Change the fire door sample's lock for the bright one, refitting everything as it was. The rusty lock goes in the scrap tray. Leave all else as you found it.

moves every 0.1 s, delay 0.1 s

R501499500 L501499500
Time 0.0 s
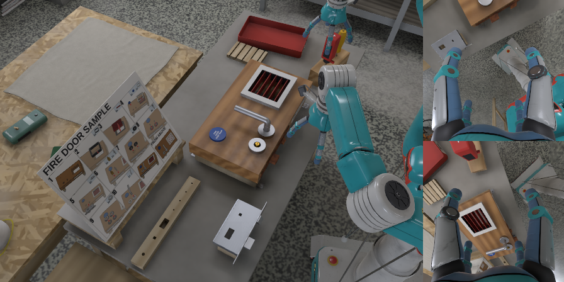C554 R595723519500600500482500402126t500427623i572500623m500572623r428500623e664684536 L571720413500600500517500598126t500573623i573500623m500427623r427500623e581679342

B502500495
B506500483
B511500466
R502499501 B515498452
L500499502 B519497442
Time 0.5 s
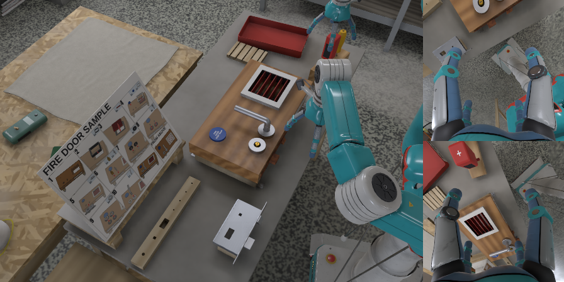C554 R606723527500600501470501404126t500427623i572500623m500572623r428500623e673684536 L568720425500600500529500596126t500573623i573500623m500427623r427500623e573679351

B522495438
R500499501 B524493441
B523491450
B520489463
B516487475
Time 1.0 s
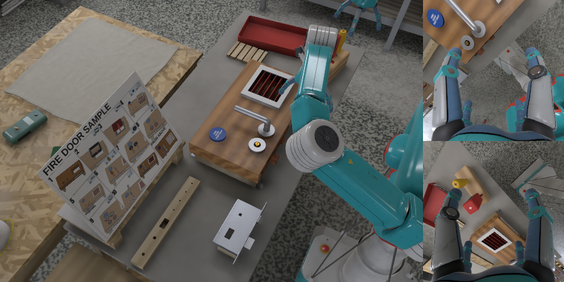C554 R630723542500600500447500415126t500427623i572500623m500572623r428500623e698684532 L567720452500600500553500585126t500573623i573500623m500427623r427500623e552679381

R500498499 B511486489
R499499498 L500498498 B505484504
B506484507
B516484499
B531484498
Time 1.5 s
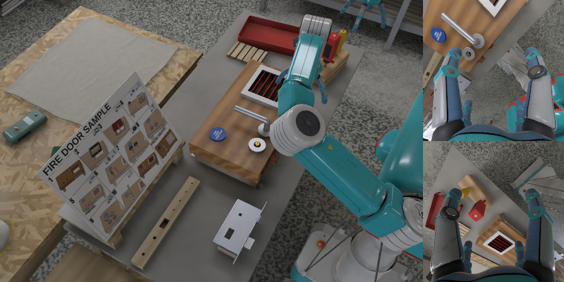C554 R631723544500600501443501418126t500427623i572500623m500572623r428500623e700684533 L565720458500600501556500583126t500573623i573500623m500427623r427500623e545679390

B543485501
R495501503 B552487502
B556487501
L503498499 B555487502
B549487504
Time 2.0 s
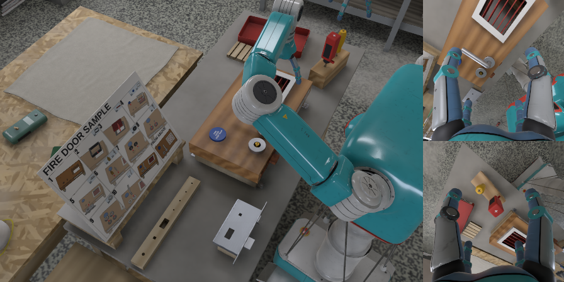C554 R619724563500600500437500422126t500427623i572500623m500572623r428500623e688684544 L546720481500600500562500578126t500573623i573500623m500427623r427500623e522679413

B539487508
B526487514
hold
hold
hold
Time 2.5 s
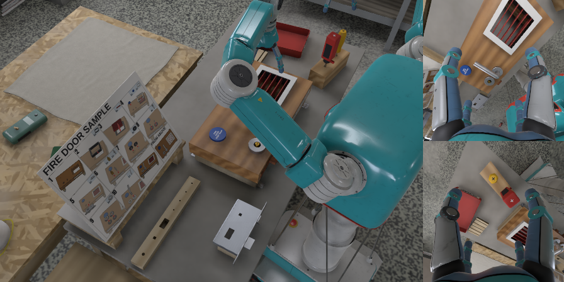C554 R610723569500600501438501422126t500427623i572500623m500572623r428500623e678684552 L538720487500600500561500579126t500573623i573500623m500427623r427500623e514679419

hold
hold
hold
hold
hold
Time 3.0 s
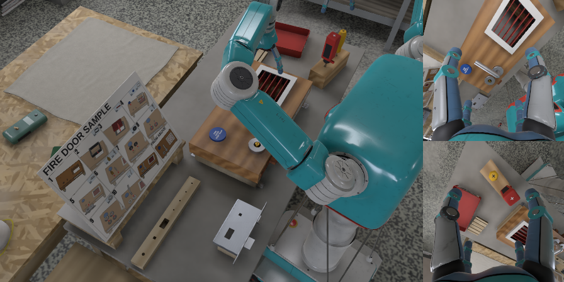C554 R609723569500600500438501421126t500427623i572500623m500572623r428500623e678684552 L538720487500600500561500579126t500573623i573500623m500427623r427500623e514679419

hold
hold
R501499499500496500500t500506500i494500500m500494500r506500500 L501500498500497500500t500494500i494500500m500506500r506500500 B500500500
R502500498500491500500t500512500i488500500m500488500r512500500 L502501497500494500500t500488500i488500500m500512500r512500500
R502501497500489500500t500511500i489500500 L503503495500490500500t500488500i488500500m500512500r512500500
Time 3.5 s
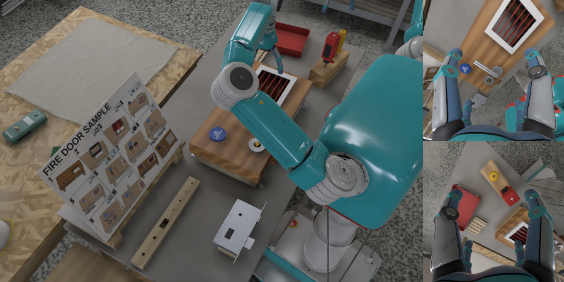C554 R610724569500600500445500416115t500436624i564500624m500564624r436500624e678684552 L538721486500600500556500583115t500564624i564500624m500436624r436500624e514679419

R501502497500488500500t500509499i490500499m500490499r510500499 L502506495500485500500t500491500i489500500m500511500r511500500
R500503498500485500500t500506500i490500500m500490500r511500500 L502508494500482500500t500494500i489500500m500511500r511500500
R502502497500482501500t500506500i489500500m500489500r511500500 L504507493500482500500t500495500i489500500m500511500r511500500
R502502496500481501500t500505500i488500500m500488500r512500500 L505507493500482500500t500495500i489500500m500511500r511500500
R502503496500481500500t500506500i490500500m500490500r510500500 L504507493500481500500t500494500i489500500m500511500r511500500
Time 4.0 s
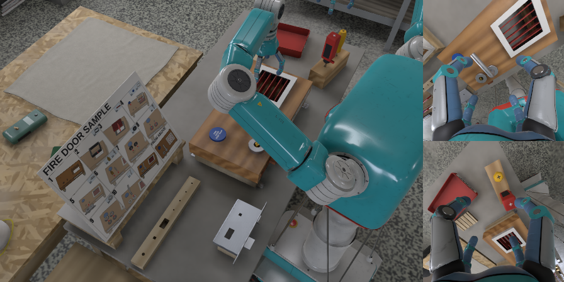C554 R610726567500600500474500404089t500446623i549500623m500549623r451500623e679685552 L539726483500600500526500597090t500554624i549500623m500451623r451500623e512679416

R502503497500481500500t500507500i496500500m500496500r505500500 L502508493500481500500t500493500i489500500m500511500r511500500
R502503497500481500500t500508500i497500500m500497500r503500500 L503508494500481500500t500492500i495500500m500505500r505500500
R502503497500481500500t500499500i495500499m500495499r505500499 L504507493500481500500t500491500i495500500m500505500r505500500
R502503497500481500500t500512499i476500495m500476495r524500495 L503507493500481500500t500491500
R501502496500481500500t500503500i499500500m500499500r501500500 L503507493500481500500t500501499
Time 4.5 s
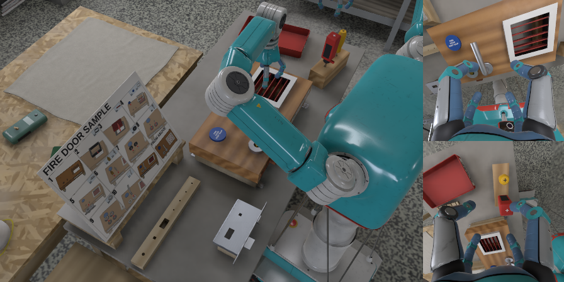C554 R610728566500600500510500400065t500456623i534500622m500534622r466500622e680686552 L541731479500600500489500599069t500542624i540500624m500460624r460500624e511679414

R501503496500481500500t500504500r495500501 L504507493500482500500t500492498i484500496m500516496r516500496
R502503497500481500500 L503507493500482500500t500497500i499500500m500501500r501500500
R502503497500481501500 L503508493500481500500t500490499i489500498m500511498r511500498
R502502497500481501500 L503508493500481500500t500500501i507500501m500493501r493500501
R502503497500481500500 L504507494500481500500
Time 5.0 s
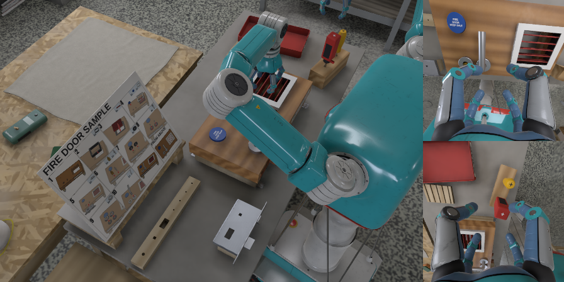C554 R611730565500600500542500409073t500456623i543500623m500543623r457500623e681687552 L542735476500600500459500591054t500536623i532500622m500468622r468500622e510678411

R502503497500481500500 L504507494500481500500i507500501m500493501r493500501
R502503496500481500500 L503508493500482500500e501494496
R502502496500481500500 L503507493500482500500e501494496
R501502497500481500500 L503507493500481500500
R501503497500481500500 L503508493500481500500
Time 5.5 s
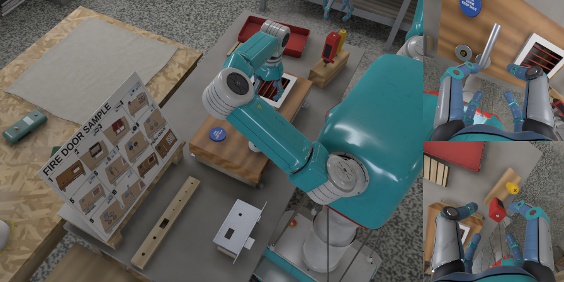C554 R612733563500600500571500430073t500456623i543500623m500543623r456500623e682687552 L543740473500600500429500571064t500539623i538500623m500462623r462500623e510675409

R501503497500481501500 L504508493500481500500
R502502497500481501500 L504507493499481500500
R503502496500481500500e502498498 L504507493500481500500
R502503496500481500500 L503508493500482500500
R501502496501481500500 L502508493500482500500
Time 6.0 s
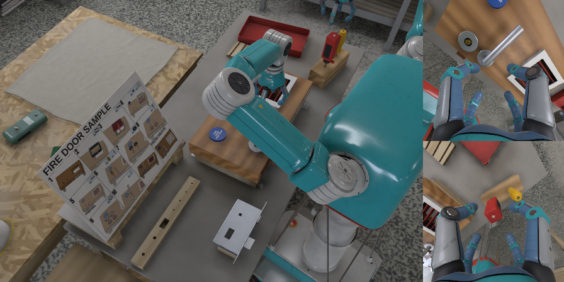C554 R612735561500600500593500464073t500456623i543500623m500543623r456500623e683687551 L545746469500600500408500538064t500539623i538500623m500462623r462500623e510674408

R501503497500481500500 L503507493500481500500
R502503497500481500500 L504507494500481500500
R502502497500481500500 L504507493500481500500
R502502497500481500500 L503507493500481500500
R502503497500481501500 L503508493500481500500
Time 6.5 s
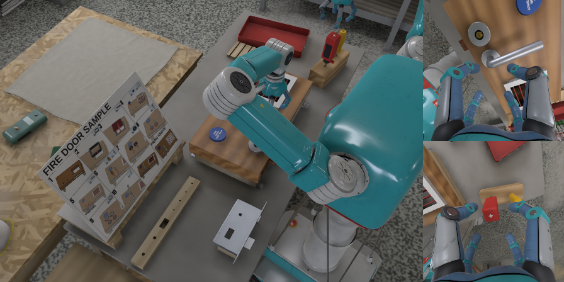C554 R613737560500600500600500500073t500456623i543500623m500543623r456500623e684688552 L546750466500600500400500503064t500539623i538500623m500462623r462500623e511673407

R502503497500482501500 L503508494500482500500
R501502497500482500500 L503507494500483500500
R501502496500481500500 L503506494500484500500
R501503496500480500500 L502504495500488500500
R502502497500481500500 L502502497500492500500
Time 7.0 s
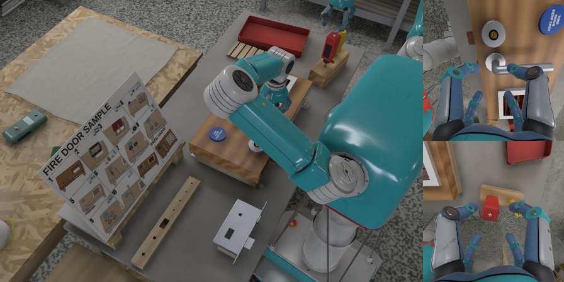C554 R613739559500600500595500532073t500456623i543500623m500543623r456500623e685689551 L547754463500600500403500476064t500539623i538500623m500462623r462500623e511671407

R502502497500481500500
R502502497500481500500
R502502497500482500500
R501502497500483500500
R501502497500486500500
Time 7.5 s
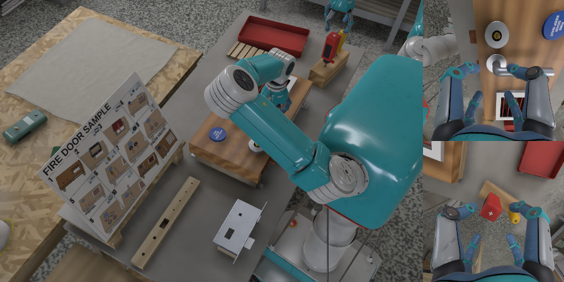C554 R614741557500600500577500564073t500456623i543500623m500543623r456500623e685689551 L548754463500600500404500473064t500539623i538500623m500462623r462500623e512671407

R501501498500488500500
R501501498500490501500
R501501498500491501500
R501500499500494500500 L501499499
hold
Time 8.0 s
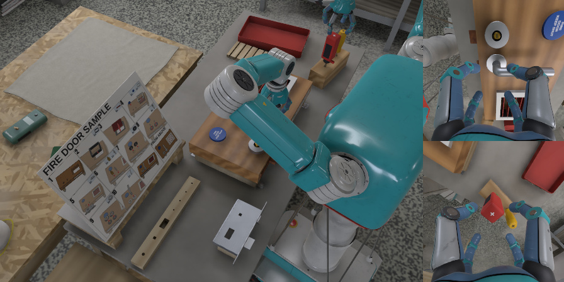C554 R614742556500600500566500575073t500456623i543500623m500543623r456500623e686690551 L548754463500600500404500473064t500539623i538500623m500462623r462500623e512671407

hold
R501498499
hold
hold
hold
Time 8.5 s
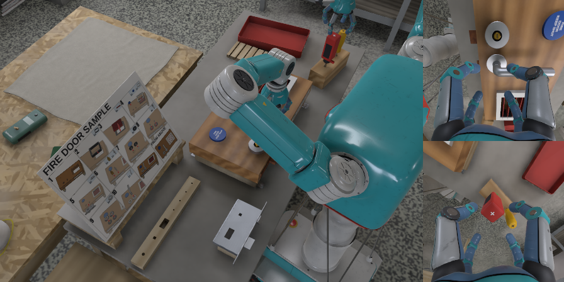C554 R614742556500600500566500575073t500456623i543500623m500543623r456500623e686690551 L548754463500600500404500473064t500539623i538500623m500462623r462500623e512671407

hold
hold
R501498499 L501498499
hold
hold
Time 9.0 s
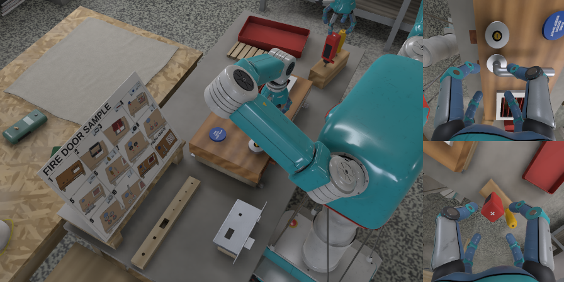C554 R614742556500600500566500575073t500456623i543500623m500543623r456500623e686690551 L548754463500600500404500473064t500539623i538500623m500462623r462500623e512671407

hold
L500506500t500495500i495500500m500505500r505500500e502500504
L500515500
L500523501t500494500i495500500m500505500r505500500
L500527500t500494500i495500500m500505500r505500500
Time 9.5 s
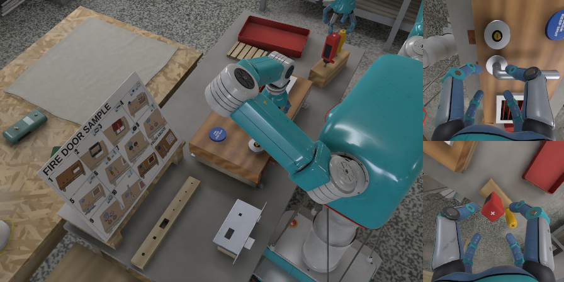C554 R614742556500600500566500575073t500456623i543500623m500543623r456500623e686690551 L547760463500600500404500473055t500534623i534500623m500466623r466500623e512673410

L500524500t500494500i495500500m500505500r505500500
L500519500t500494500i495500500m500505500r505500500
L500510500t500494500i495500500m500505500r505500500
Lt500494500i495500500m500505500r505500500
Lt500494500i495500500m500505500r505500500
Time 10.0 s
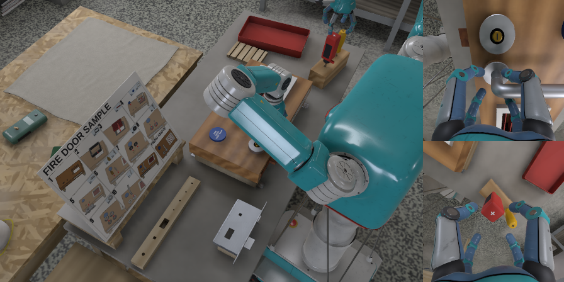C554 R614742556500600500566500575073t500456623i543500623m500543623r456500623e686690551 L547769463500600500404500473039t500525623i528500623m500472623r472500623e511678413

Lt500494500i495500500m500505500r505500500
Lt500494500i495500500m500505500r505500500
Lt500494500i495500500m500505500r505500500
Lt500499500i495500500m500505500r505500500
Lt500500499i495500500m500505500r505500500
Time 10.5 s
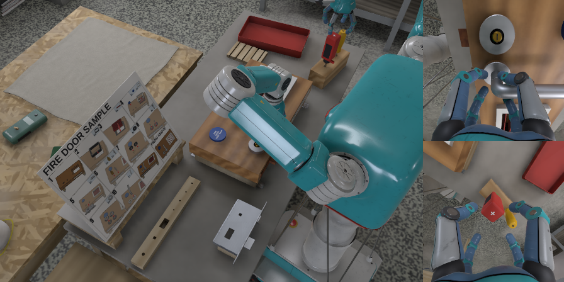C554 R614742556500600500566500575073t500456623i543500623m500543623r456500623e686690551 L547769463500600500404500473026t500519624i520500623m500480623r479500624e511677413

Li495500500m500505500r503500500
Li495500500m500505500r500500499
Li494500500m500506500
Li494500500m500506500
Li494500500m500506500
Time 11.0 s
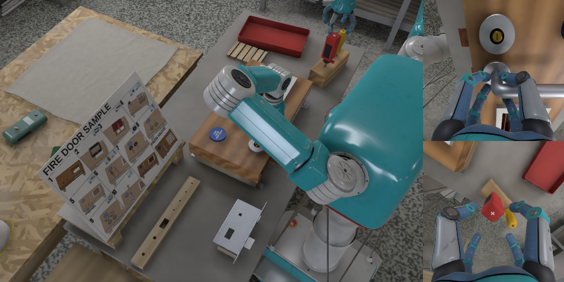C554 R614742556500600500566500575073t500456623i543500623m500543623r456500623e686690551 L547769463500600500404500473020t500520623i513500624m500487624r479500623e511677413

Li494500500m500506500
Li494500499m500506499
Lt500493497i490500494m500511494r509500496
Lt500480489i473500479m500527479r527500484
Lt500470479i463500462m500538462r539500469
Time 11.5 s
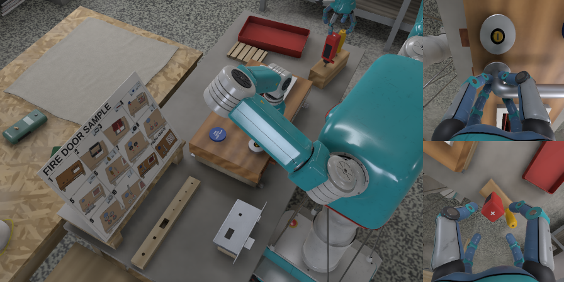C554 R614742556500600500566500575073t500456623i543500623m500543623r456500623e686690551 L547769463500600500404500473013t500518623i508500622m500492623r481500622e511678413

Lt500468476i462500459m500539458r541500465
Li463500461m500538460
Lm500537461
Li464500462
hold
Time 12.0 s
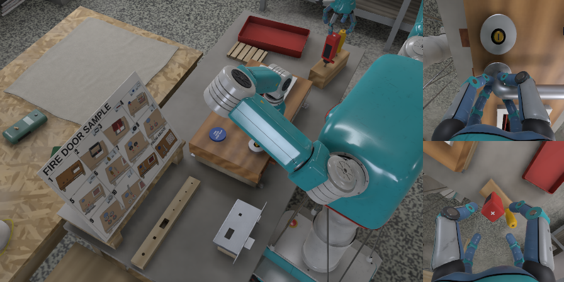C554 R614742556500600500566500575073t500456623i543500623m500543623r456500623e686690551 L547769463500600500404500473012t500518622i507500621m500493622r481500621e511678413

L499495501
L499493501
L499491501
L499489501
R501498499 L500490500
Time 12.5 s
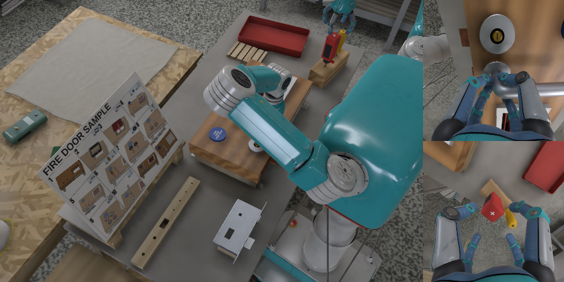C554 R614742556500600500566500575073t500456623i543500623m500543623r456500623e686690551 L547767463500600500404500473012t500518622i507500621m500493622r481500622e511677413

L501494499t500473482i469501472m499532470r536501473
L501495500t500477486i473501478m499528477r531501479
Lt500474483i470501474m499531472r535501475
Lt500471480i467501469m499534467r538501470
Lt500469476i464501463m499536461r541501464
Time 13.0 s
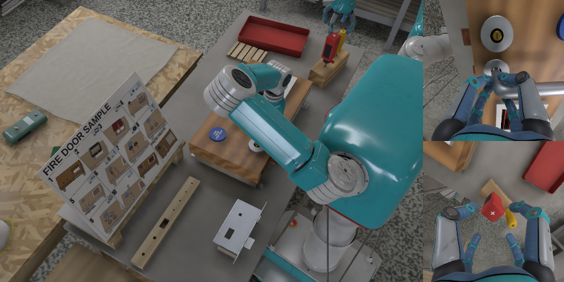C554 R614742556500600500566500575073t500456623i543500623m500543623r456500623e686690551 L547766463500600500404500473012t500518622i507500621m500493622r481500622e511676412

L500497499i464501464m499536462r541501465
L500491499i465501464m499536462r541501465
L500482499i465501464m499536462r541501464
L494476497500504501500i465501464m499536462r541502464
L487475495501509501500i465502464m498536462r541502464
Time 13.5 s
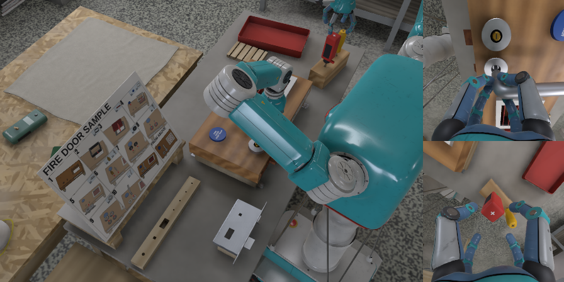C554 R614742556500600500566500575073t500456623i543500623m500543623r456500623e686690551 L546760463500600500403500475011t500518622i507500621m500493622r481500622e511673409

L480483492501514501500i465502464m498536462r541502464
L475494490501517501500i465502464m498536462r541502464
L472499489501519500500i465502465m498536462r541502464
L472500489502519500500i465502465m498536462r541502464
L472500489502519501500i465502465m498536463r541502464
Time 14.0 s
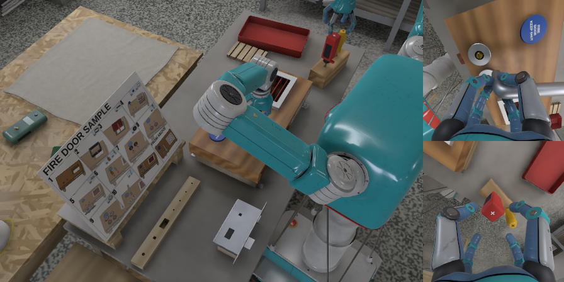C554 R614742556500600500566500575073t500456623i543500623m500543623r456500623e686690551 L531756457500600503401500510011t500518622i507500621m500493622r481500622e504676396

L472499489502519501500i465502465m498536463r541502464
L472499490502519501500i465502465m498536463r541502463
L472499490501519501500i465502465m498536463r541502463
L472499489501519501500t499469476i465502466m498536463r541502463
L472499489502519501500t499469476i465502466m498536463r541502463
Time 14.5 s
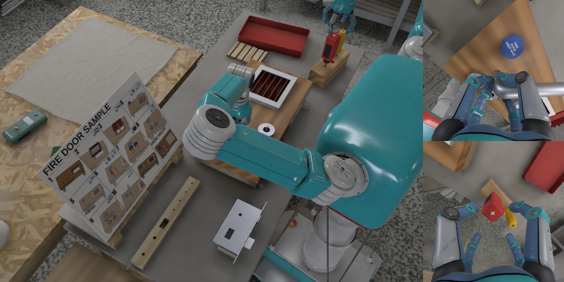C554 R614742556500600500566500575073t500456623i543500623m500543623r456500623e686690551 L517757453501600505409499541011t500518622i507500621m500493622r481500622e498681383

L472499489502519501500t499469476i465502466m498536463r541502463
L472499489502519501500t499469476i465502466m498536463r541502463
L472499489502519501500t499469476i465502466m498536463r541502462
L473499489502520501500t499469476i466502466m498536463r541502462
L473499490502520501500t499469476i466502466m498536463r541502462e499505487
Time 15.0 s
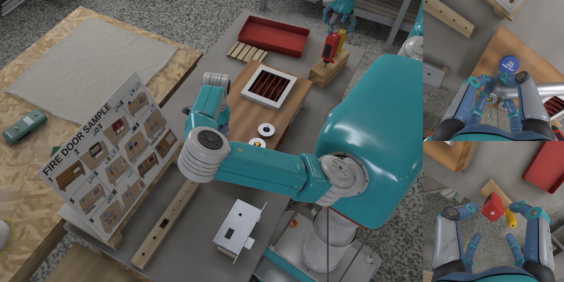C554 R614742556500600500566500575073t500456623i543500623m500543623r456500623e686690551 L501757447502600508430496571011t500518622i507500621m500493622r481500622e496686373

L472500490501519501500t499469476i466502467m498536464r541502462
L473502490501518501500t499469476i466502467m498536464r541502462
L474506490502518500500t499469476i466503467m497536464r541502462
L476515490502517500500t499469476i466503467m497536464r541502462
L480524491501514501500i466503467m497535464r541502461
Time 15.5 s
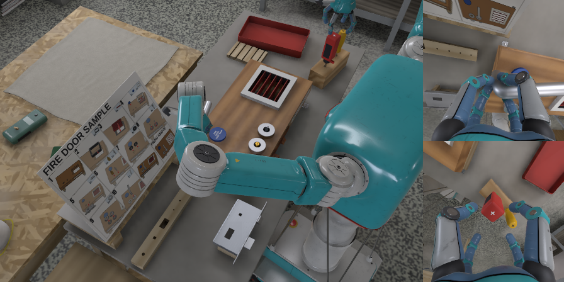C554 R614742556500600500566500575073t500456623i543500623m500543623r456500623e686690551 L485763442504600509460493592011t500518622i507500621m500493622r481500622e495691367

L488532495501509501500i466503467m497535464r541502461
L495536498501504500500t499469476i466503468m497535465r541502462
L499531499t499469476i466503468m497535465r541502461
L501523499t499469476i466503468m497535465r542502461
L502516500t499469476i466503468m497535465r542502461
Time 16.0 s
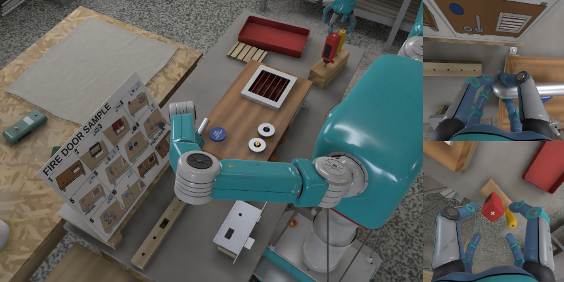C554 R614742556500600500566500575073t500456623i543500623m500543623r456500623e686690551 L482780441505599509466493594011t500518622i507500621m500493622r481500622e492700369

L501511500t499469476i466503469m497535465r542502461
L500504499t499469476i466503469m497535465r542503461
L501500499i467503468m497535465r542503460
Lt499469475i467503468m497535465r542503460
Lt499469476i467503469m497535466r542503461
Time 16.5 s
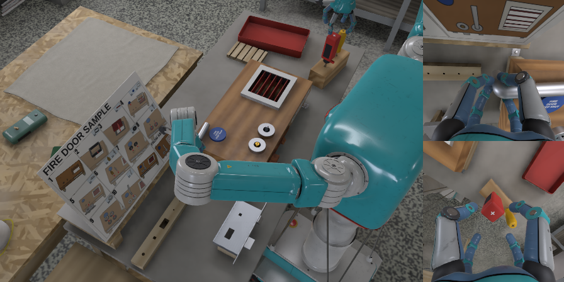C554 R614742556500600500566500575073t500456623i543500623m500543623r456500623e686690551 L483782441504599509466493594011t500518622i507500621m500493622r481500622e492702370

Lt499475483i473502478m498529476r535502473
Lt500491495i490501494m499511493r514501493
Lt500501500i501500500m500499500r499500500
Lt500502500i502500500m500498500r498500500
Lt500503500i503500500m500497500r498500500
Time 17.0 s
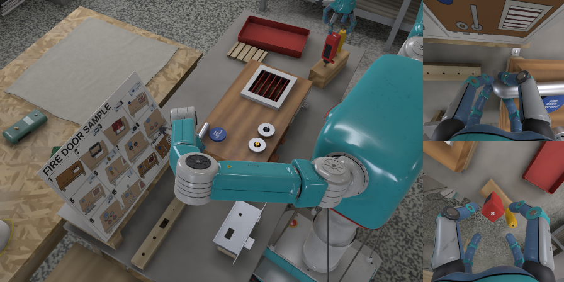C554 R614742556500600500566500575073t500456623i543500623m500543623r456500623e686690551 L482782441504599509466493594016t500520622i509500622m500491622r479500622e492702369

Lt500503500i503500500m500497500r497500500
Lt500513500i522500500m500478500r487500500
Lt500520501i529500501m500471501r479500501
Lt500526501i534500501m500467501r473500501
Lt500520500i526500500m500475500
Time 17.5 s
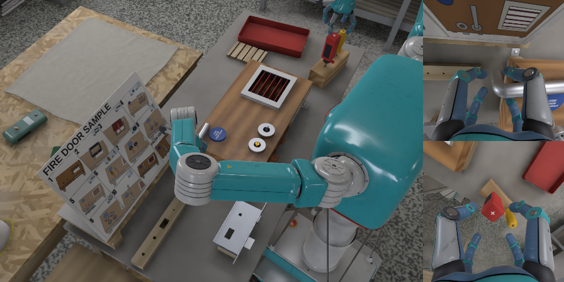C554 R614742556500600500566500575073t500456623i543500623m500543623r456500623e686690551 L482782441504599510466493594061t500540623i534500623m500466623r463500623e492702369

Lt500510500i516500500m500484500r485500500
Lr485500500
Lr484500499
Lr483500499
Lr482500498
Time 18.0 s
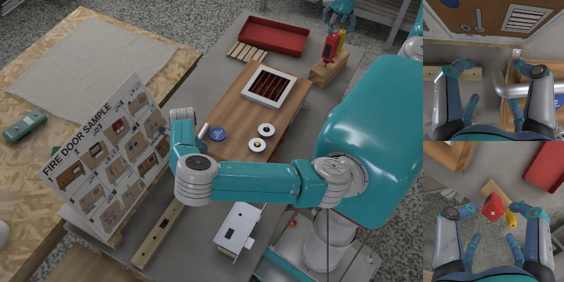C554 R614742556500600500566500575073t500456623i543500623m500543623r456500623e686690551 L482782440504599510466493594086t500550623i549500623m500450623r457500624e492702369

L503499501r481500498
L502499500r480500497
L502499499r480500497
L502499499500500500500r481500497
L503499500
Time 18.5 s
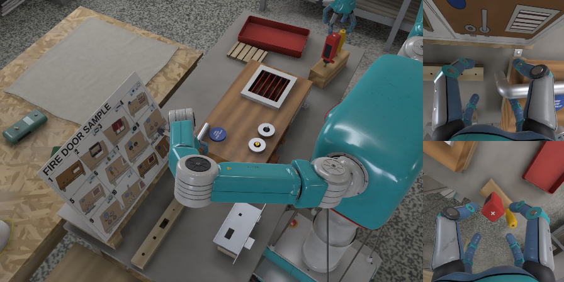C554 R614742556500600500566500575073t500456623i543500623m500543623r456500623e686690551 L481782439504599510466493594086t500550623i549500623m500450623r448500623e492702368

L503497500
L503491500r487500498e501494500
L502481501e502490499
L503469502500501500500r491500499e503486498
L505463502500503500500r498500500e504484497
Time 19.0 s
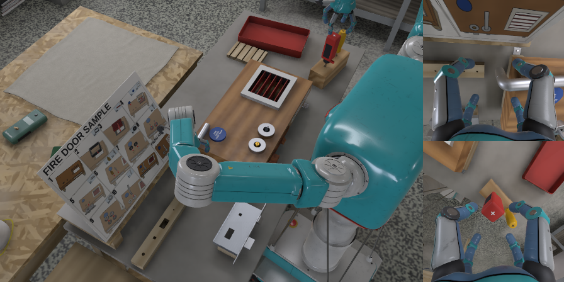C554 R614742556500600500566500575073t500456623i543500623m500543623r456500623e686690551 L482775439505599509467493594086t500550623i549500623m500450623r437500621e493698367

L511472502500509501500r511500502
L518484502500515501500r513500502
L521492503500518501500r511500501
L522497504499518501500
L523499504499519501500r503500500
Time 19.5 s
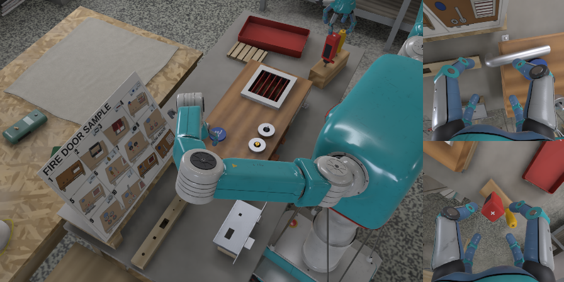C554 R614742556500600500566500575073t500456623i543500623m500543623r456500623e686690551 L491767440505600507493493599086t500550623i549500623m500450623r449500623e494694367

L523498504500519501500
L523498504500519501500
L523499504500519501500
L523499504500519501500
L523499504499519501500e500497510
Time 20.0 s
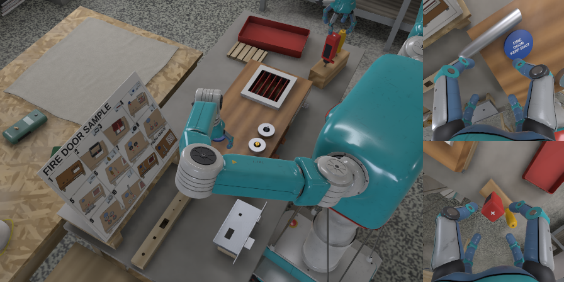C554 R614742556500600500566500575073t500456623i543500623m500543623r456500623e686690551 L504767443505600505532494594086t500550623i549500623m500450623r450500623e494694370

L523498504499519501500e501494512
L523498503500519501500e501497511
L524499503500519501500
L523499503500519501500
L523499504500519501500
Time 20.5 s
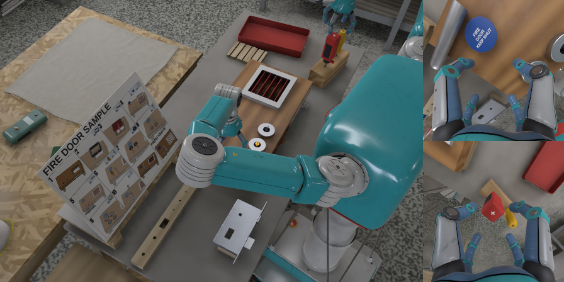C554 R614742556500600500566500575073t500456623i543500623m500543623r456500623e686690551 L516767444504600503561496579086t500550623i549500623m500450623r450500623e494692377

L523499504500519502500
L523499504499519502500
L523498503499518501500
L523498503500519501500
L523498504500519501500
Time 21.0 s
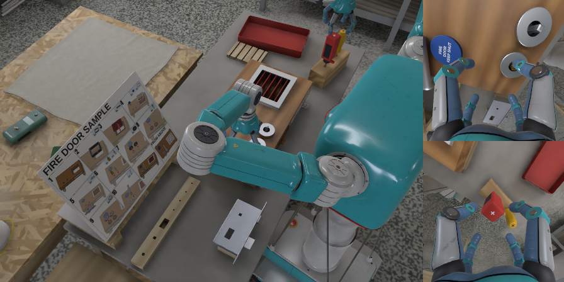C554 R614742556500600500566500575073t500456623i543500623m500543623r456500623e686690551 L529767447501600501587499549086t500550623i549500623m500450623r450500623e495692385

L522499504500518501500
L520499503500516501500e504498517
L515499502500512500500e504496513
L510499501500508500500e502498508
hold
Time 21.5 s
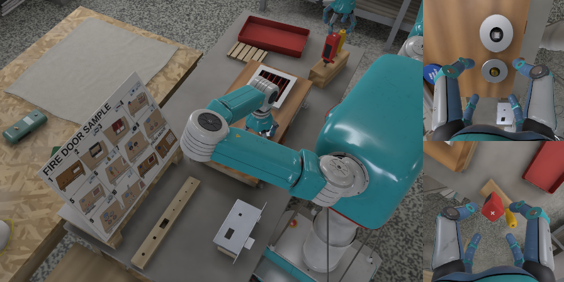C554 R614742556500600500566500575073t500456623i543500623m500543623r456500623e686689551 L537767448500600500596500527086t500550623i549500623m500450623r450500623e496691392

hold
hold
hold
hold
L501503500t500496500i495500500m500504500r505500500
